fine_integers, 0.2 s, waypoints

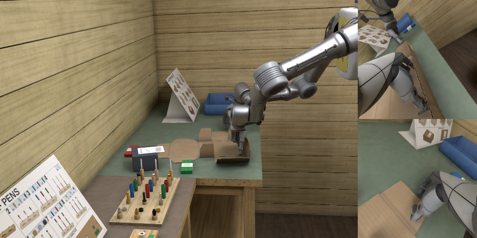R 630 -311 22, 10 29 -95, 46 -86 -22, 22, tips 15 24 122, 17 78 123, 7 47 80, -11 44 71. L 554 -29 14, 1 -1 -100, -14 99 -1, 72, tips 9 9 132, 16 -111 134, 6 -47 80, -11 -43 72. Base. Camera 500 1900 720, 17 -95 -27, -99 -16 -5
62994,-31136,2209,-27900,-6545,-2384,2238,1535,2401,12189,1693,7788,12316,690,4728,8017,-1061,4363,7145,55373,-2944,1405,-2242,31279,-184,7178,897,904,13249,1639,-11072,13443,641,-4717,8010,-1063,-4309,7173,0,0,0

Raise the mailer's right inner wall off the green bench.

63028,-31069,987,-27908,-6533,-2381,2296,1547,2393,12192,1669,7823,12308,688,4734,8017,-1060,4369,7145,55241,-2628,573,-2238,31330,27,5721,946,564,13342,1808,-9787,13732,642,-4716,8018,-1064,-4308,7181,-1,6,2
